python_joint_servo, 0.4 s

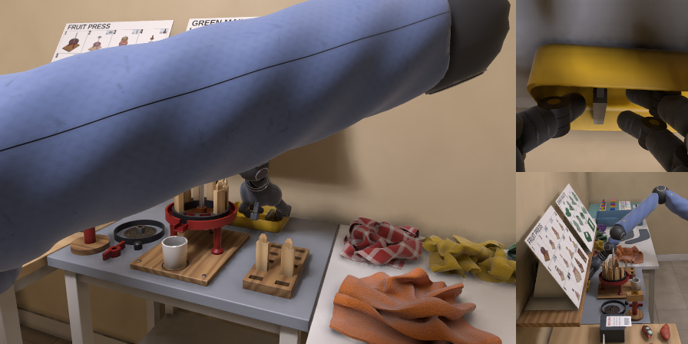R joints 114 32 -121 107 -39 -20 52, 929 -58 34, 65 25 -72, -33 94 4, 33, tips 0 -27 176, 15 31 178, -15 26 179. Torso joints 453. Base. Camera 141 -580 395, 79 56 -24, 59 -81 3
arm.servo_j([1.988, 0.561, -2.119, 1.867, -0.680, -0.357, 0.903])
arm.gripper.move(0.033)
arm.move_thumb(0.000, -0.027, 0.176)
arm.move_index(0.015, 0.031, 0.178)
arm.move_middle(-0.015, 0.026, 0.179)
torso.move(0.453)
base.move(0.000, 0.000, 0.000)

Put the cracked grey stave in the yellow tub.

arm.servo_j([2.054, 0.569, -2.104, 1.898, -0.743, -0.308, 0.970])
arm.gripper.move(0.026)
arm.move_thumb(0.000, -0.025, 0.176)
arm.move_index(0.015, 0.023, 0.178)
arm.move_middle(-0.015, 0.024, 0.178)
torso.move(0.452)
